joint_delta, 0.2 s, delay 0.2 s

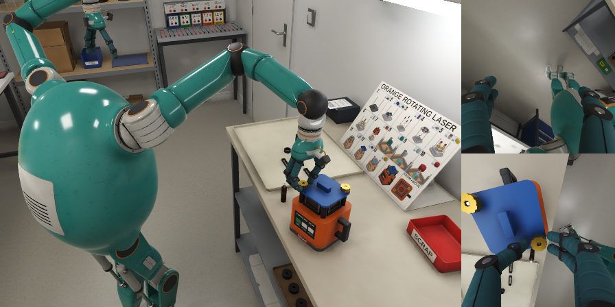R joints 113 34 106 107 73 81 -86, 222 -598 183, -1 0 -100, -88 48 0, 28, tips 0 -23 145, 12 22 147, -12 22 147. L joints 129 94 -79 114 -51 111 -36, 300 300 391, 0 0 -100, 0 -100 0, 126, tips 0 75 145, 12 -74 147, -12 -74 147. Torso joints 484. Base. Camera -486 -869 772, 67 49 -55, 57 -82 -3

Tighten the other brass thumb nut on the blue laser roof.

R559516533505458436006496t500503500i500496500m500496500 B500500500
